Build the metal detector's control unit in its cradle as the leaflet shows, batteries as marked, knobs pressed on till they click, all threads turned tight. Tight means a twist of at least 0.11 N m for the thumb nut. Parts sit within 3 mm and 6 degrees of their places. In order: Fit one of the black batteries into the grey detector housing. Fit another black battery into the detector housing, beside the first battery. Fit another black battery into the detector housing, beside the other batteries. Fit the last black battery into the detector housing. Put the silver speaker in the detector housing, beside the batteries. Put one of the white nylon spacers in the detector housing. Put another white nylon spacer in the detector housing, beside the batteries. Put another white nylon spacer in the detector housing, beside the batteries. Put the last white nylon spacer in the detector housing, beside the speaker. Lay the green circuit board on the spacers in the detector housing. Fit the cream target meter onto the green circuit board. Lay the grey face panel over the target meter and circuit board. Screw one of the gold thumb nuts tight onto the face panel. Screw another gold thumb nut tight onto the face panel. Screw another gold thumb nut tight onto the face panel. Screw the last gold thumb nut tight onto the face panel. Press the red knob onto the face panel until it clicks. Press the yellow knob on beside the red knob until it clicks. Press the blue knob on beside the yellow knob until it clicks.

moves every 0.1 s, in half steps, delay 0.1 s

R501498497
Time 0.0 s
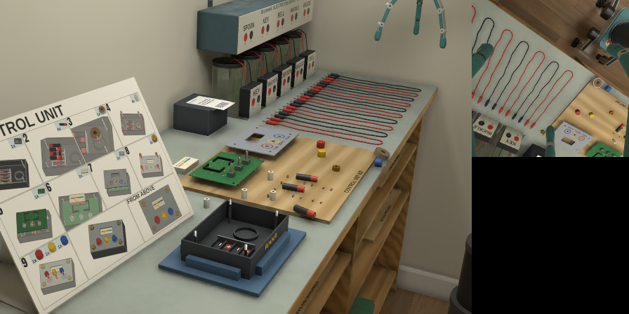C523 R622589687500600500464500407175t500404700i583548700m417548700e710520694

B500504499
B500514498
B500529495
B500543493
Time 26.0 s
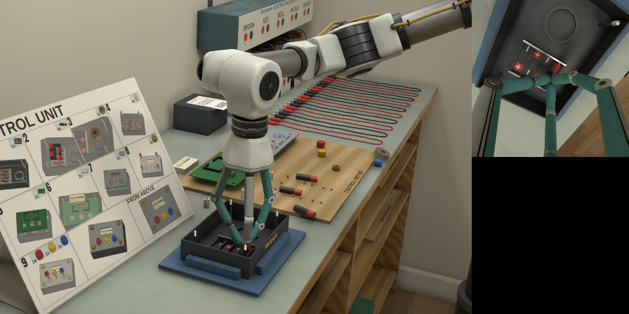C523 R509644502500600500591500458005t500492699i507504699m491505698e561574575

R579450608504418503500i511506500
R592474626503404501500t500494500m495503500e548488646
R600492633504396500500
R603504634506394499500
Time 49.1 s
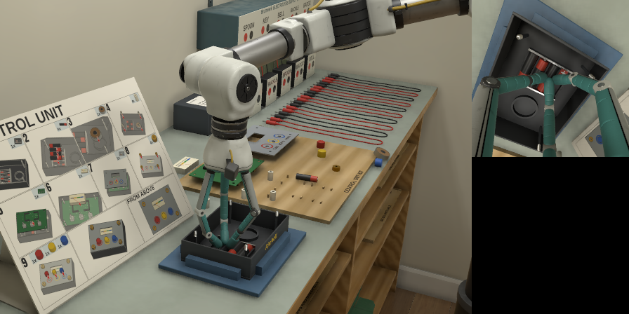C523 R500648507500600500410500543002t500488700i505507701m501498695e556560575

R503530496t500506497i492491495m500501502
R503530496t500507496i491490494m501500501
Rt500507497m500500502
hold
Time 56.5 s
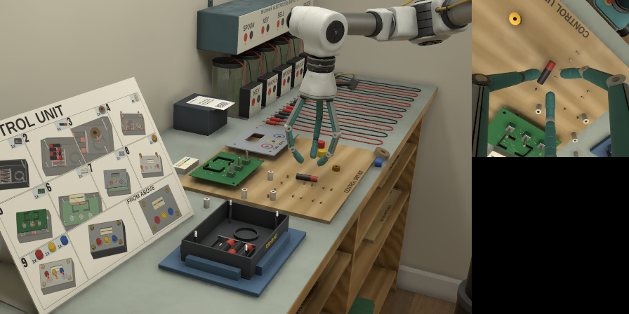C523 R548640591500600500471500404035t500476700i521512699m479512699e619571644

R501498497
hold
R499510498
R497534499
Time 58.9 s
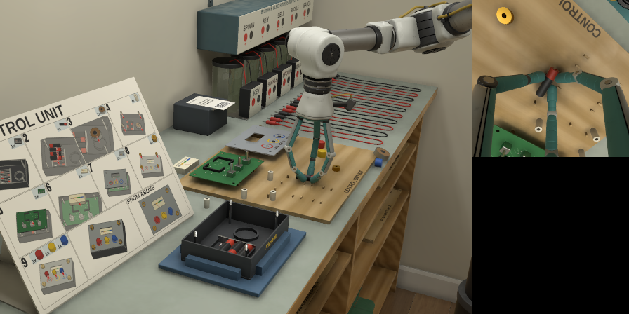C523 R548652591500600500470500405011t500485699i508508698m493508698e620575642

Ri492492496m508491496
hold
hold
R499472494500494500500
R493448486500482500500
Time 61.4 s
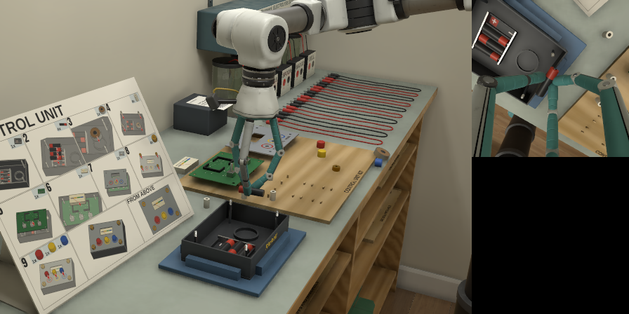C523 R511635534498600496525504597008t500486699i506507697m496507697e568559608

R450498418502368508500
R450502418502368508500
R450504418502370508500
R451504420500374509500
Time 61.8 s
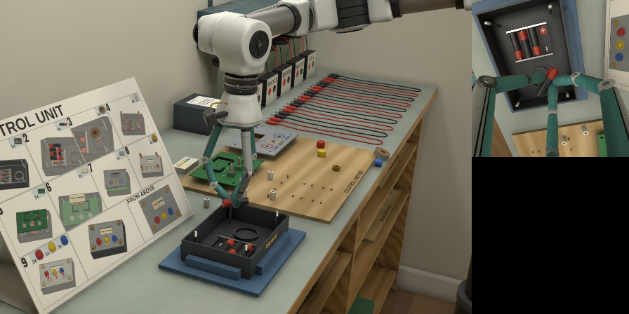C523 R503635520498600495454504589008t500486699i506507697m496507697e561556595

R459504431500392509500
R469502446501416506500
R484500468500448504500
R492498484
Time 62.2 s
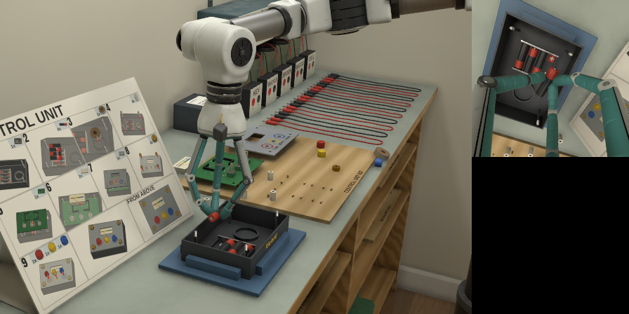C523 R496636510498600494413501549008t500486699i506507697m496507697e556555582

hold
hold
hold
hold
R504528494503500501500
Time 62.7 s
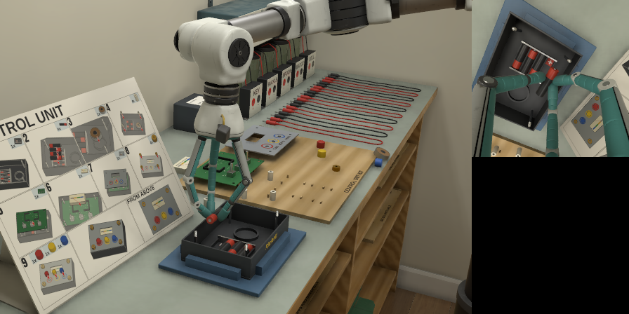C523 R495636509497600493409500543008t500486699i506507697m496507697e556554581

R504556491504502500500
R506574490
R504570496504502498500
R505548502
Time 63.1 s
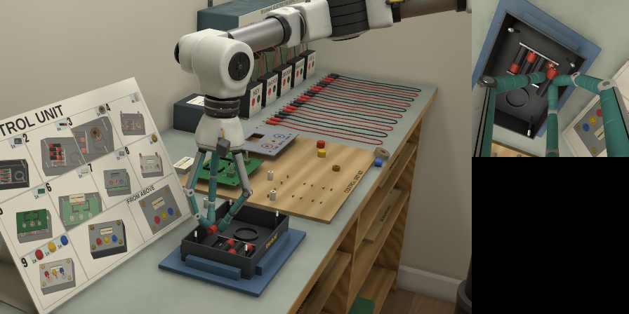C523 R495642508497600495410500543008t500486699i506507697m496507697e556557578

R505526506
hold
hold
hold
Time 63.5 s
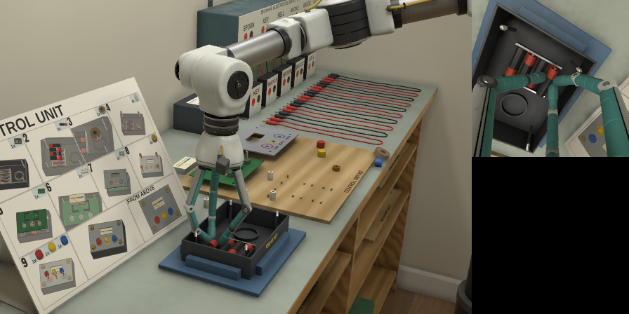C523 R496648509498600496410500543008t500486699i506507697m496508697e557560577

R501498497
hold
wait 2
R502498499t500511496i494492496m507491496
R503500501t500506498i499495499m501495499
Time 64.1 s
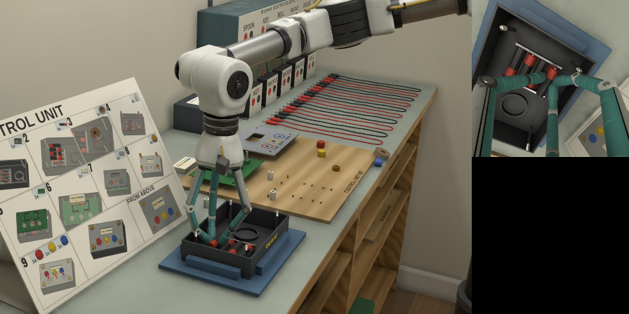C523 R496648509498600496410500543008t500486699i506507697m496508697e556560577

Rt500499500i506500501m492499501
Rt500496500i510502502m489502502
R504502500t500495500i510501502m488501502
Rt500495501i508501502m491501502
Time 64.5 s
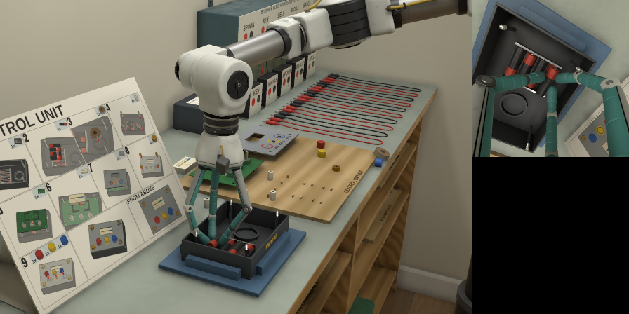C523 R496648509498600496410500544018t500485698i513509698m488509699e557560577

R504500500t500495502i505500502m494500501
R504498498i504500501
R504494498t500494502i503499500m501499499
R507486496504498498500t500494502i501499500m503499500
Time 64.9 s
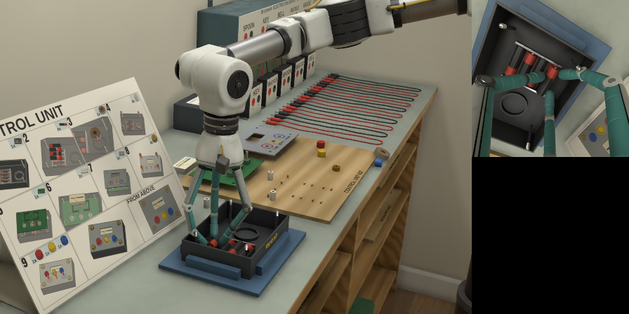C523 R496648509498600496410500544026t500484699i519510700m481509700e557560578

R509478496505498497500t500497501i495497499m505498499
R510478493507498496500t500499500m505498500
R507482492508498498500i495496500m505498500
Ri496497500m504498500
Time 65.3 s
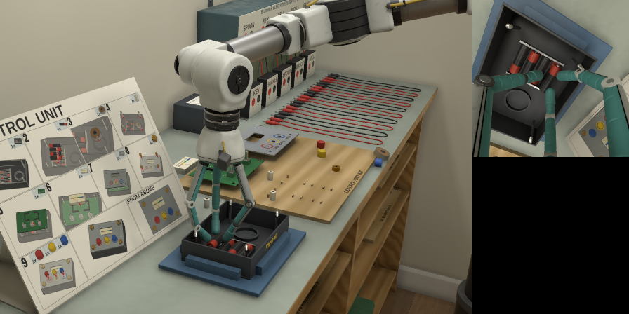C523 R497646509499600498410500543022t500481699i514509700m486508699e556559577

Ri495497500m504497500
Ri495497500m504497500
Ri495497500m504497500
Ri495497500m505498500
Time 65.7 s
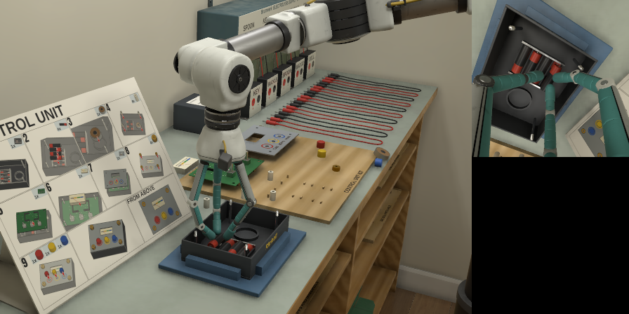C523 R497645509500600500409500542013t500482699i509505700m491505700e555557575

R502502499i495497500m505498500
R502510499i496498500m505498500
R502518499t500505499i493496497m506497497
R503526501t500512497i485492493m514492493
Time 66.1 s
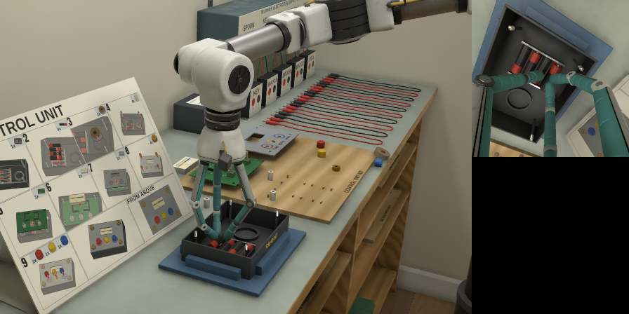C523 R497645509499600500409499543006t500482699i505502700m495502700e555558575

R503530501t500516494i478489489m521489489
R503530501t500512496
R504530503t500504498i487496495m513496495
R504532503t500497501i496501500m504501500
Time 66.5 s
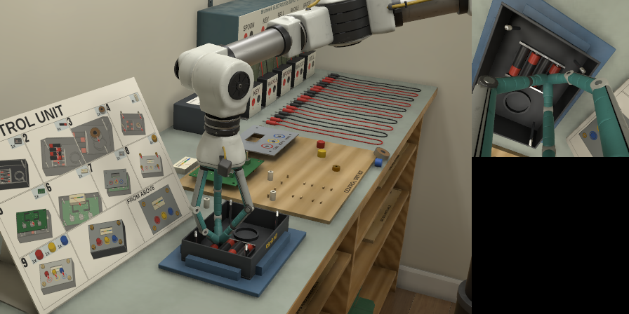C523 R497648509499600500409499543000t500490697i503498697m496498697e556559575

R504534503m503501500
Ri497501501
Rt500501500i495500500m504501500
Rt500508498i489496497m511497497
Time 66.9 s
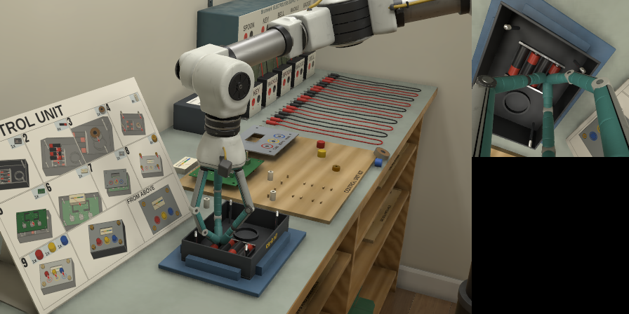C523 R497648509499600500409499542002t500487698i504497696m496498696e556559574

R505532502t500504499i494499500m506500500
Rt500500501i498502502m501502502
hold
R504524500i499502502
R504506500t500502499i497500501m503501501
R506492504t500508497i490496497m510496497
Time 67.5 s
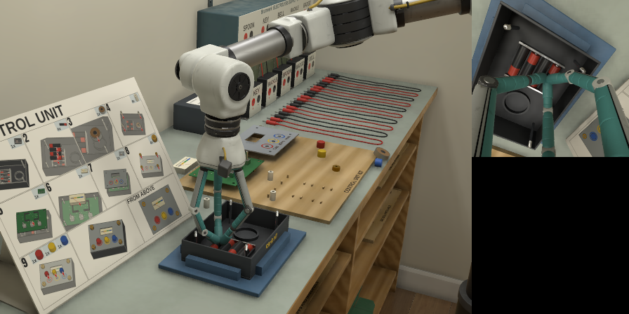C523 R497648509499600500409499542001t500488698i504497695m496498695e556559574

R510484511t500509496i488495496m511495496
R512486514t500500499i498500501m501501501
R511498513t500498501i500501501m499501501
R507514505t500497502i507505502m492505502
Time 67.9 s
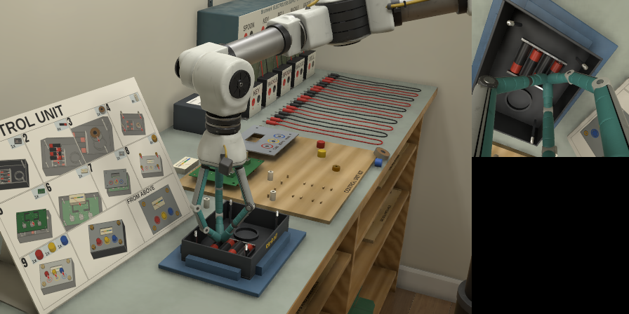C523 R498647511500600500410499543001t500489697i504498697m495498697e556558577

R504526503t500501502i503503502m497503502
R503526501t500503501m498503502
Rt500504500i502503502
Rt500505500i501503502m499503502
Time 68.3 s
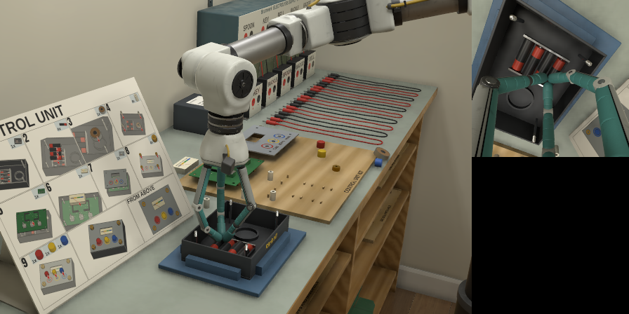C523 R498648511499600500409499542003t500489700i506499697m493500697e556559578

Rt500505500
R500524500t500505500m499503503
Rt500502499i504504502m496505502
Rt500506498i500501501m501502501
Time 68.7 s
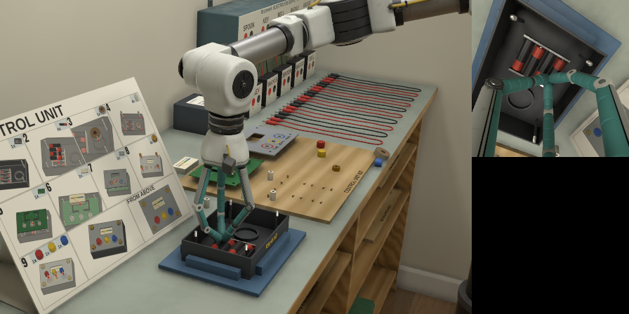C523 R499648511499600500409499542001t500492700i506500697m493500697e556559577

Rt500511495i493498498m508498498
R501508502t500513495i489496497m511496497
R500492500t500510496i492497498m508498498
R496482488t500508497i494497500m505498500
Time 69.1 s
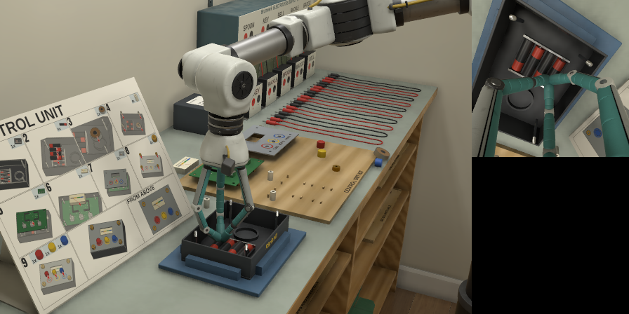C523 R498648511499600500409499542000t500494699i505501696m495501695e556559577

R490478476t500506498i496498500m504499500
R487484466t500507498i494497499m506498499
R488496463t500503500i501501502m499501502
R492506475t500503500i499500502m500500502
